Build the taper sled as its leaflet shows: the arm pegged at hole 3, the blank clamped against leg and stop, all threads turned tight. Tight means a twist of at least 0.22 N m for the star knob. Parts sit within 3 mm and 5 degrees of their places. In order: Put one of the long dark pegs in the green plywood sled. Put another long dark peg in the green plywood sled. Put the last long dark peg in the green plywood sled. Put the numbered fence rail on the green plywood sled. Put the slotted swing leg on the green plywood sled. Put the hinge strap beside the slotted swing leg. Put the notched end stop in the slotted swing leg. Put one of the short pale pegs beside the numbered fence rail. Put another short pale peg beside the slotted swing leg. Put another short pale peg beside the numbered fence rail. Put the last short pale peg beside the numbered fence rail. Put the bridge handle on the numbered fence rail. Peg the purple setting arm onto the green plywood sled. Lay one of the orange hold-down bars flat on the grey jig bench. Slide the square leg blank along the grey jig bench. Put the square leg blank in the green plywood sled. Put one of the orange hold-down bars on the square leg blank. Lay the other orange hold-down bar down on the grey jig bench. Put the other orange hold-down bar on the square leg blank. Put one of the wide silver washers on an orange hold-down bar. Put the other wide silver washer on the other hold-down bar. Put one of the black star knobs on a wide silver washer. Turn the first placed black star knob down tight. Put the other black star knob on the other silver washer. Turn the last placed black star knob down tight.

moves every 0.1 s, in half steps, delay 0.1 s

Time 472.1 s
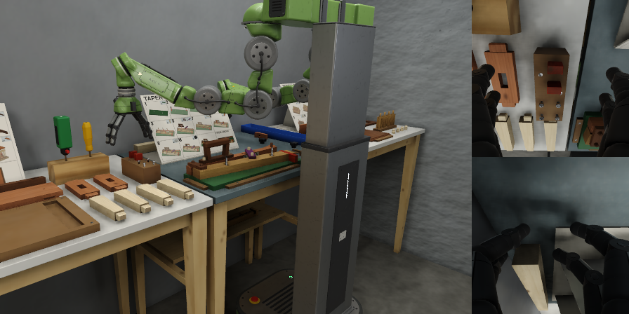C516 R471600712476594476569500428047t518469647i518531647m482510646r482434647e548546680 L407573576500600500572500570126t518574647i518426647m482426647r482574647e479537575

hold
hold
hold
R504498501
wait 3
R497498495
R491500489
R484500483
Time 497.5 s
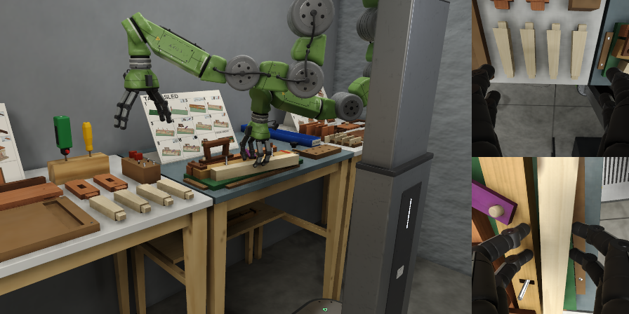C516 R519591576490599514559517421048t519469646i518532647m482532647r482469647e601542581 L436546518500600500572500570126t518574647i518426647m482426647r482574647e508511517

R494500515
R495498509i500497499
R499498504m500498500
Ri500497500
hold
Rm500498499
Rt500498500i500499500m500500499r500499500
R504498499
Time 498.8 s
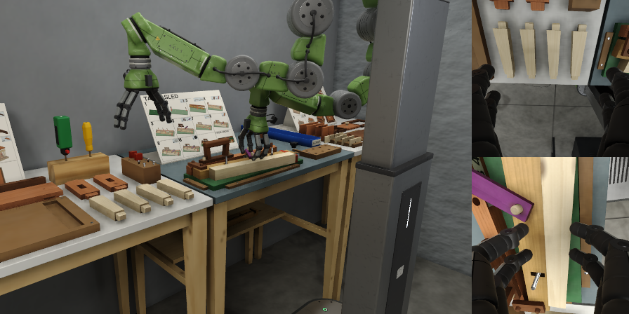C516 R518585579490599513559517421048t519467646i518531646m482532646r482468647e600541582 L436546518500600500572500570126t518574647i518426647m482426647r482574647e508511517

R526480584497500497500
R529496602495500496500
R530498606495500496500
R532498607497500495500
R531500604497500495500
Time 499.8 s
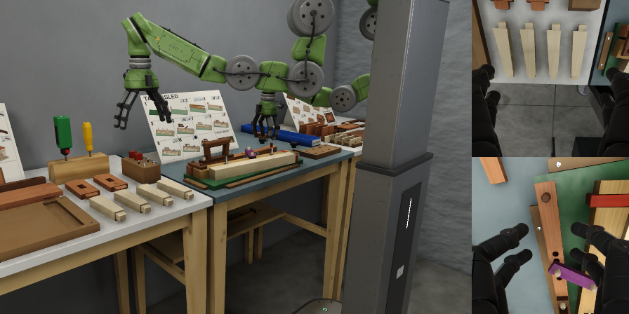C516 R533581630495600504560506420049t519467646i518532647m482533647r482468647e603537595 L436546518500600500572500570126t518574647i518426647m482426647r482574647e508511517

R532498607499500496500
R529504602497500497500e480480548
R528512597497500497500e481482551
R525528582499500498500e486492544
R519548559
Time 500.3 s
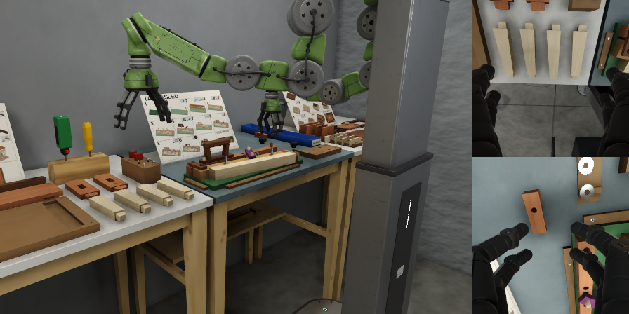C516 R541582659499600500560501420049t519467646i518532647m482533647r482468647e598532608 L436546518500600500572500570126t518574647i518426647m482426647r482574647e508510517

R513556535501500498500
R506550514
R503532503
R502514499
hold
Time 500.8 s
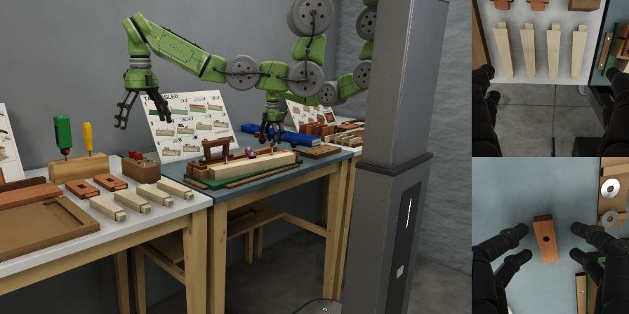C516 R543595668501600499560499420049t519467646i518532647m482533647r482468647e597534613 L436546518500600500572500570126t518574647i518426647m482426647r482574647e509511517

hold
hold
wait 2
R501500498
hold
hold
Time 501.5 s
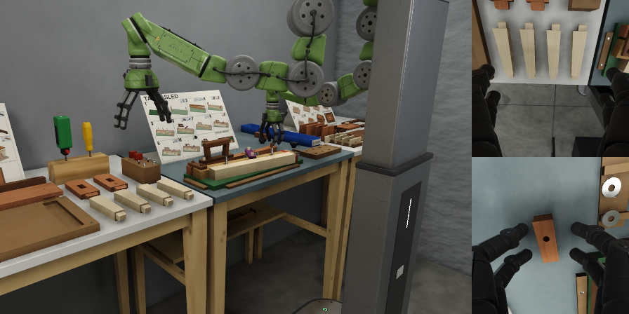C516 R543595668501600500560500420049t519467646i518532647m482533647r482468647e597535613 L436546518500600500572500570126t518574647i518426647m482426647r482574647e509511517

hold
R501504502499496502500t500505500i500495500m500494500r500505500
R500508506499488502500
R498518508500484500500t500505500
R498526506500484500500t500506499i500491498m500490498r500510498
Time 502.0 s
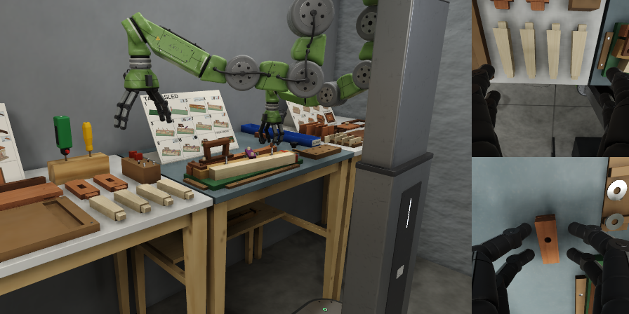C516 R543596668500600500563500423042t519471646i518529647m482529647r482471647e597535613 L436546518500600500572500570126t518574647i518426647m482426647r482574647e509511517

R499528502500490500500t500501500i500499500m500499500r500501500
R502524501501496502500m500501500
R502514499
hold
hold
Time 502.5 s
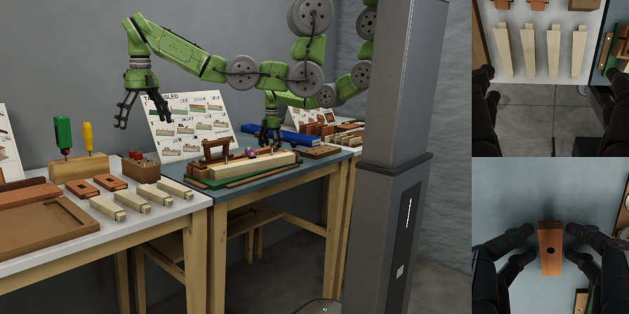C516 R542603669500600500569500428037t519473646i518526646m482526647r482473647e596536614 L436546518500600500572500570126t518574647i518426647m482426647r482574647e509511517

hold
Rt500502500i500498500m500497500r500503500
Rt500504500i500495500m500495500r500505500
Rt500504500m500495500r500505500
Rt500504500i500495500m500495500r500505500
Rt500504500i500495500m500495500r500505500
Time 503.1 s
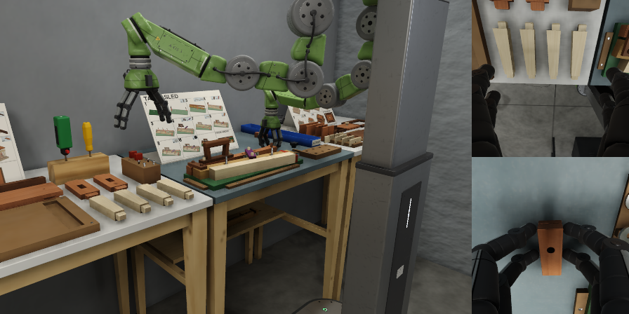C516 R542603669499600500569500428029t519477646i518522646m482522647r482478647e596536614 L436546518500600500572500570126t518574647i518426647m482426647r482574647e509511517

Rt500504500i500495500m500495500r500505500
Rt499500500i500499500m500498499r500502499
Rt500506498i500490497m500490496r500511496
Rt500512495i500482492m500481492r500519492
Rt500516494i500477490m500476490r500524490
Rm500477491
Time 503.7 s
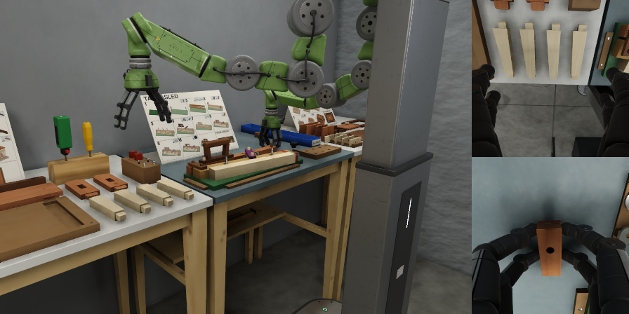C516 R542603669499600500569500428024t519479646i518519647m482520646r482480647e596536614 L436546518500600500572500570126t518574647i518426647m482426647r482574647e509511517

Ri500479491m500478491
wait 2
R502482501
R501462498500498500500
R496448484500492500500
R487444465498486499500
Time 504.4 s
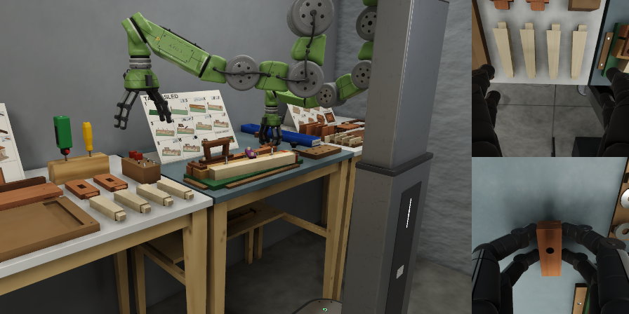C516 R542599669499600500570501428022t518480646i518518646m482519646r482481646e596535614 L436546518500600500572500570126t518574647i518426647m482426647r482574647e509511517

R475450441496474499500
R463458419496462499500
R457464409496458499500
R456468406494458500500 L502498499
R458468407494458500500
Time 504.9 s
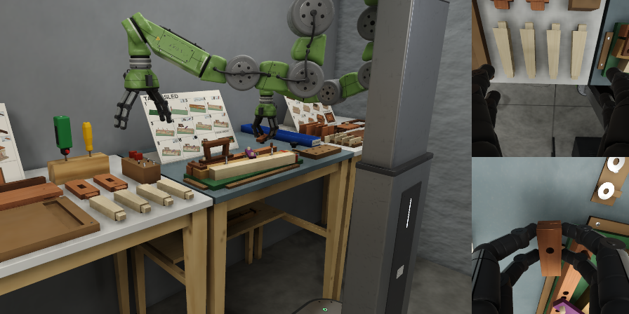C516 R535587654500600499584499446022t518480646i518518646m482519646r482481646e595532607 L436546518500600500572500570126t518574647i518426647m482426647r482574647e509511517

R460466407496458501500
R458466407496458501500
R457466409494458500500
R457466409494458500500
R457466409494458500500
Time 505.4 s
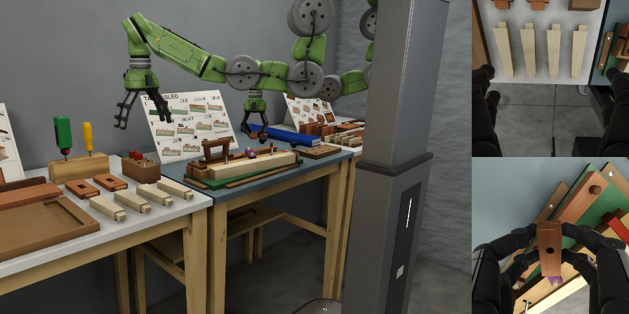C516 R521577626501600495599498488022t518480646i518518646m482519646r482481646e590527600 L436546518500600500572500570126t518574647i518426647m482426647r482574647e509511517

R459466409496458501500
R459464409496458501500
R458464407494458500500
R458466407494460500500
R459472409495460503500
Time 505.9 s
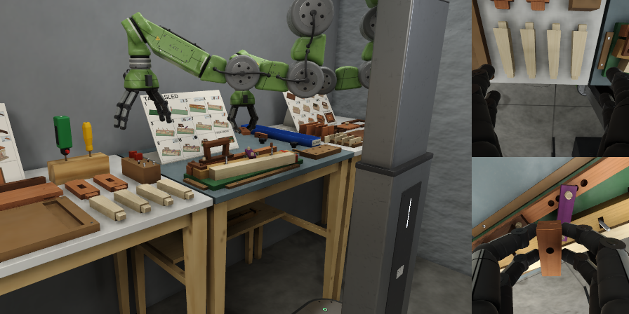C516 R510569603504600492597498524022t518480646i518518646m482519646r482481646e581520593 L436546518500600500572500570126t518574647i518426647m482426647r482574647e509511517

R462484414495460503500
R470512429496468501500
R477540450498478501500
R489558472498486501500
R499562489
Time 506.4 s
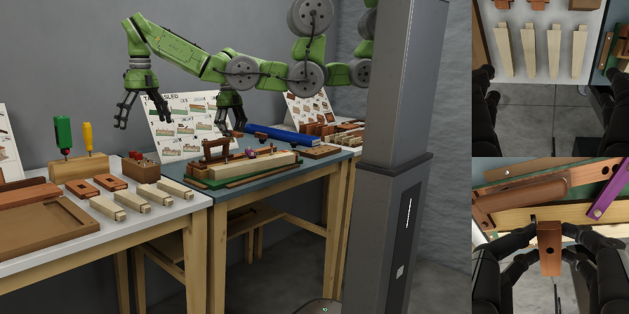C516 R498569580508599491582499558022t518480646i518518646m482519646r482481646e571516585 L436546518500600500572500570126t518574647i518426647m482426647r482574647e509511517

R502556499
R504542501
R504522501
R504506501
R504500501499500502500
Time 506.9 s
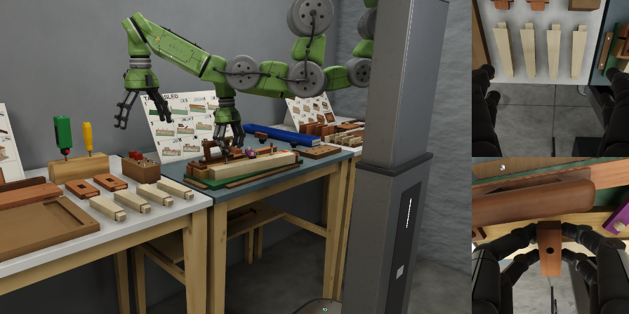C516 R498581578508599490580499559022t518480646i518518646m482519646r482481646e570522585 L436546518500600500572500570126t518574647i518426647m482426647r482574647e509511517

hold
hold
R501500498
R498500493
R496500491
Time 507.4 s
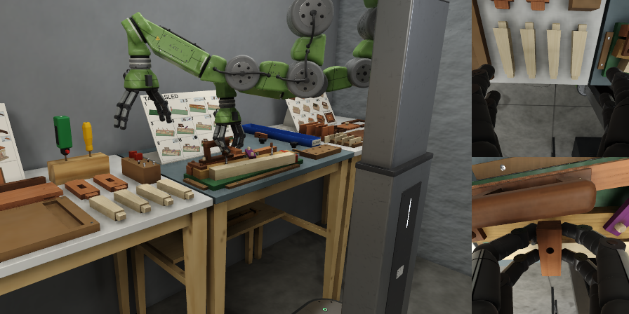C516 R498582578507599490580500559022t518480646i518518646m482519646r482481646e571522585 L436546518500600500572500570126t518574647i518426647m482426647r482574647e509510517

R496500491
R496500491499502502500
R496500491
R496500491
R496500491
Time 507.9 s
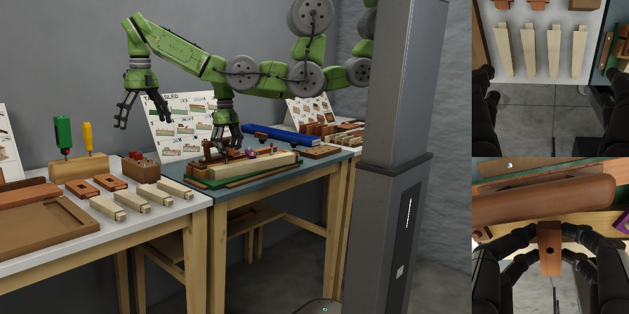C516 R496582576507599490581501559022t518480646i518518646m482519646r482481646e569522584 L436546518500600500572500570126t518574647i518426647m482426647r482574647e509511517

R496502491
R496500493501500502500
R498500493
R501502496t500515494i499479492m499479492r499523491
R502504499
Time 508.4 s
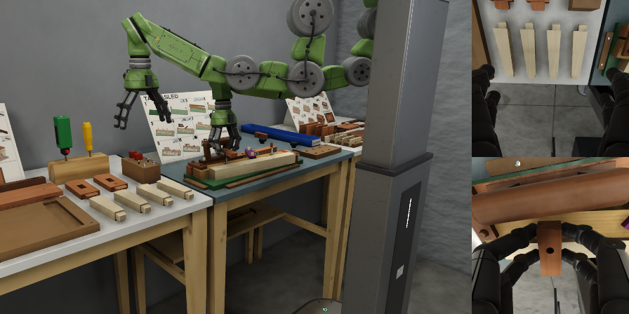C516 R494583573506599490581501559022t518480646i518518646m482519646r482481646e568522583 L436546518500600500572500570126t518574647i518426647m482426647r482574647e509511517

R504508501
R504510501
R502510501
R502510499i499479491m499478492r499522491
R502510501
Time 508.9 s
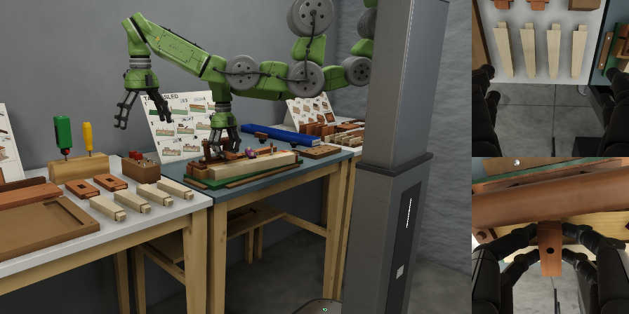C516 R494585573506599490581501559022t518480646i518519646m482519646r482481646e568523583 L436546518500600500572500570126t518574647i518426647m482426647r482574647e509510517

R502510501
R504510501
R504508501
R504508501
R502510501
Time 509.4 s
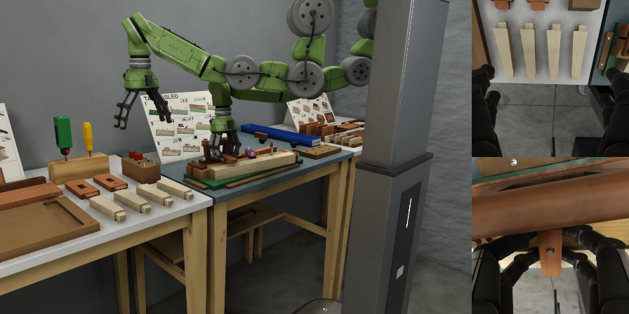C516 R494589573506599490581501559022t518480646i518519646m482519646r482481646e568524583 L436546518500600500572500570126t518574647i518426647m482426647r482574647e509510517

R502508501i499479491m499478491r499522491
R504504501
hold
hold
Ri499480492m499479492r499521492
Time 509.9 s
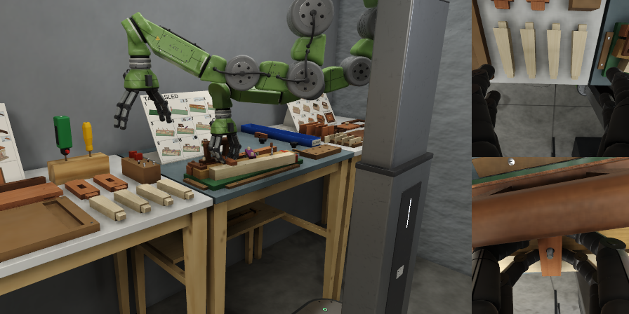C516 R494590573506599490581501559022t518480646i518519646m482519646r482481646e568525583 L436546518500600500572500570126t518574647i518426647m482426647r482574647e509511517

Rt500507498i499490497m499490497r499511497
R502498501t500499500i500500501m500500501r500501500
Ri500501500m500501500r500499500
Rt500499500i500501500m500501500r500499500
Rt500498499i500502499m500502499r500498499
R504496499t500497500i500503500m500503500r500497500
R504484499t500495500i500506500m500506500r500495500
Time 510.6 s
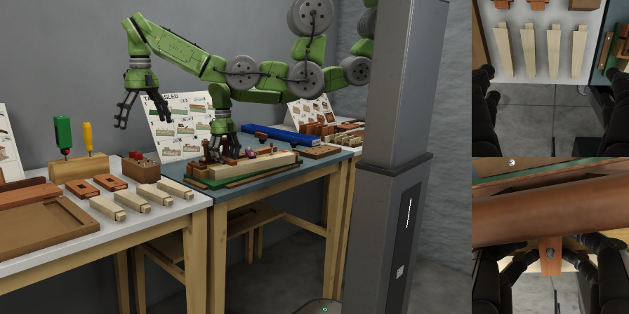C516 R494590573506599490581501559027t518478646i518521647m482522647r482478647e568524583 L436546518500600500572500570126t518574647i518426647m482426647r482574647e509511517

R502468499t500497501i500505500m500505500
R502446499m500503500
R504432499t500499500
R502426501r500499500
R502428501
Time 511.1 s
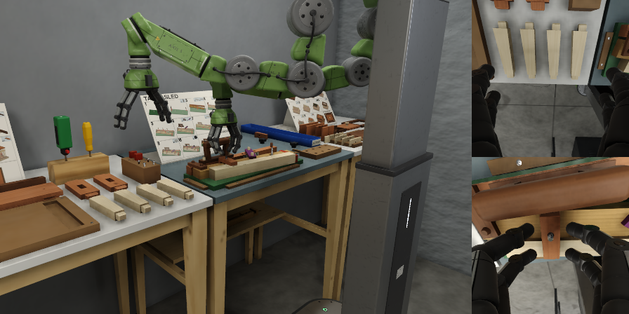C516 R494580573505599490581502559037t518474647i518527646m482527647r482474647e568521583 L436546518500600500572500570126t518574647i518426647m482426647r482574647e509510517

R502444501e492464500 Le496502499
R504464499
R504482499
hold
hold
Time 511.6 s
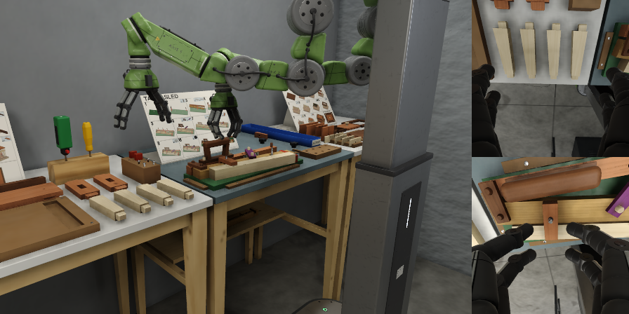C516 R494568573505599490581501559038t518473646i518527646m482527647r482473647e567515583 L436546518500600500572500570126t518574647i518426647m482426647r482574647e509511517

hold
hold
B505499500
B514497500
B525495500
B534493500
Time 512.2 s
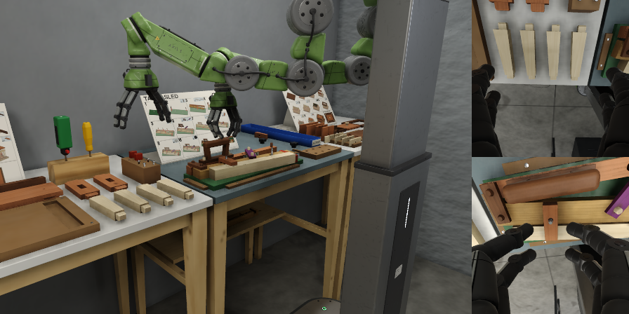C516 R493567574505599491581501559038t518473646i518527646m482527647r482473647e566514585 L435546519500600501572500570126t518574647i518426647m482426647r482574647e507511519

B541491500
B546490499
B549489499
B550489500
B548490500
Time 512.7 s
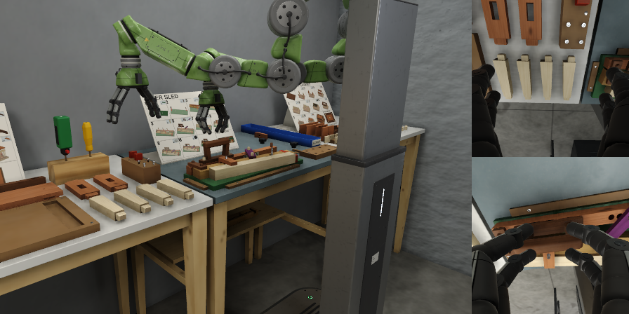C516 R480568596506599490581501559038t518473646i518527646m482527647r482473647e554514605 L422546541500600500572500570126t518574647i518426647m482426647r482574647e495511539

B543491499
B537492499
B530493500
B521496500
B510498500
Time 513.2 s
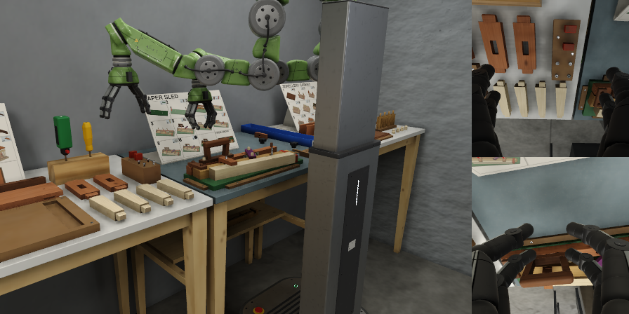C516 R468568615506599490581501558038t518473646i518527646m482527647r482473647e542515624 L410547560501600500572500570126t518574647i518426647m482426647r482574647e483511559

hold
hold
hold
hold
hold
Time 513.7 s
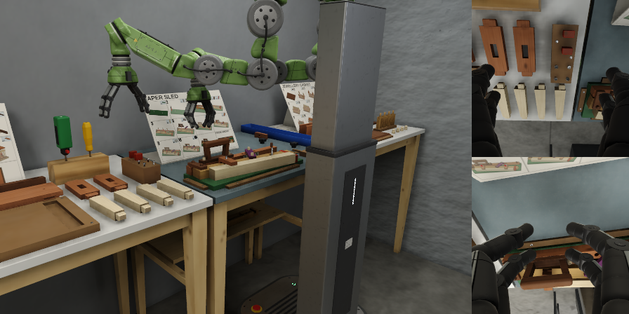C516 R467567616505599491581501559038t518473646i518527646m482527647r482473647e540515626 L409546561500600500572500570126t518574647i518426647m482426647r482574647e482511561

hold
hold
hold
hold
R504494499t500499500i500501500m500501500r500499500
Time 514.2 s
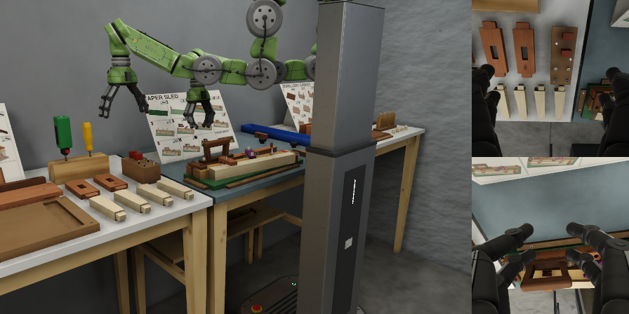C516 R466568617506599490581501558038t518473646i518527646m482527647r482473647e540515626 L409546562501600500572500569126t518574647i518426647m482426647r482574647e481511561

R505478504500506500500t500493500i500507500m500507500r500493500
R509464513500514500500t500488500i500512500m500512500r500488500
R520468533501536498500t500484500i500516500m500516500r500484500
R532480549503558497500t500483500i500518500m500518500r500482500
R536492556503568497500t500483500i500519500m500519500r500481500
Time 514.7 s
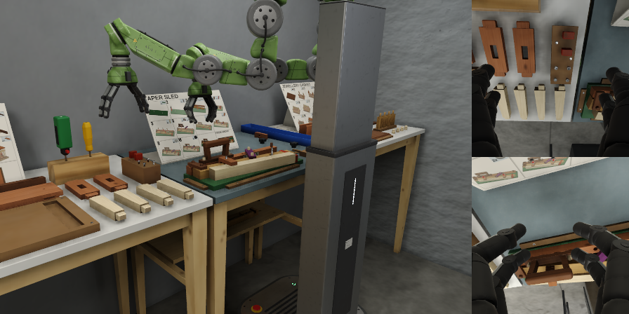C516 R468562620504599490589501546060t518461646i518537647m482537647r482463647e542513628 L409546562500600500572500569126t518574647i518426647m482426647r482574647e481511561

R538500557503570497500t500483500i500519500m500519500r500481500
R537506558504572495500t500486501i500514500m500514500r500486500
R537506558504572495500t500491500r500492499
R536506558504572495500
R536506558504572495500t500500499e527512516
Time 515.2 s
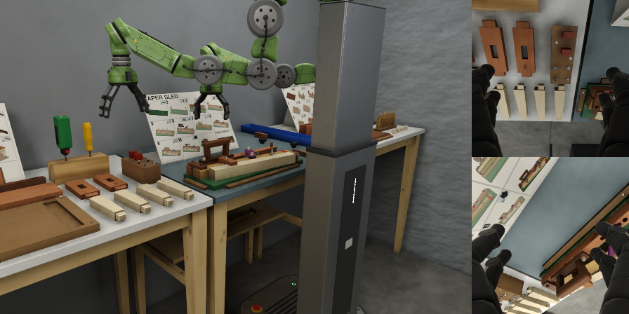C516 R477562634501600491599498488107t518438647i518561647m482561647r482439647e552520634 L409546562500600500572500569126t518574647i518426647m482426647r482574647e481511561

R536506558505570497500t500501500e525510515
R536504556505570497500e525508513
R536504556505570497500e521506512
R536504556505570495500e520506512
R538506557505570495500e520502512 Le498504501
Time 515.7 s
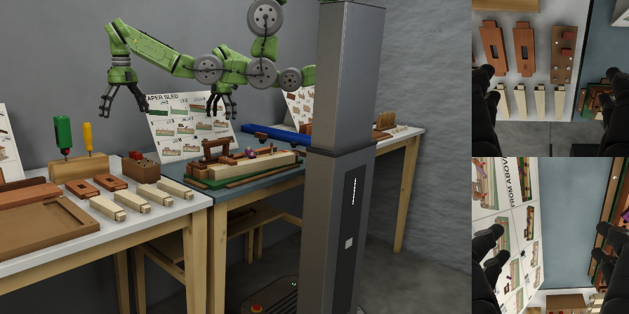C516 R487563652498600495564497423109t518437647i518562647m482562647r482437646e560523638 L409546562500600500572500570126t518574647i518426647m482426647r482574647e481511561

R536506558507570496500e518504511
R537506558507570496500e514508510
R537506560507570496500e513504512
R542506570509570496500e515500515
R550506581509568496500e513504518
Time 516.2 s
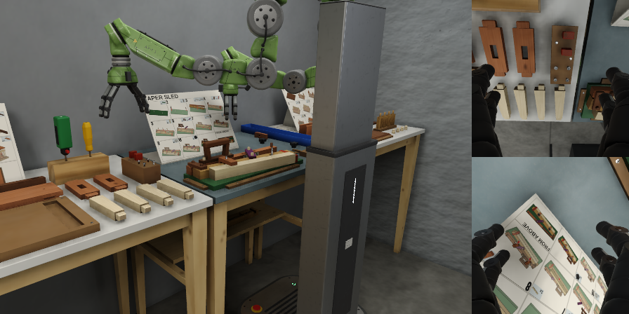C516 R496565668500600501501501400109t518437647i518562647m482562647r482437646e565525641 L409546562500600500572500570126t518574647i518426647m482426647r482574647e481511561

R554508588507562496500e510506524
R555510591507554496500e507506527
R555508592507544498500
R557508593505538497500
R556508595505532497500
